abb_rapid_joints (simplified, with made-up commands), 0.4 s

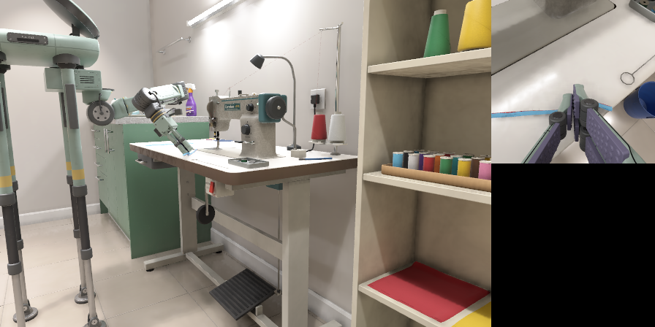R joints 4 105 88 134 116 90 -103, 458 -420 792, 51 -39 -77, -61 -80 -1, 0. Torso joints 514. Base. Camera -28 -1601 923, 53 83 -15, 84 -54 -1
MoveAbsJ [3.6,105.3,87.7,134.1,116.5,89.5,-103.0], v10, fine, tool0;
g_MoveTo 0.0;
Set_torso [514.2];
Set_base [0.0,0.0,0.0];

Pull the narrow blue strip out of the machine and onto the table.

MoveAbsJ [3.6,105.3,87.8,134.4,117.1,89.5,-103.4], v10, fine, tool0;
g_MoveTo 40.3;
Set_base [0.0,-0.1,0.0];
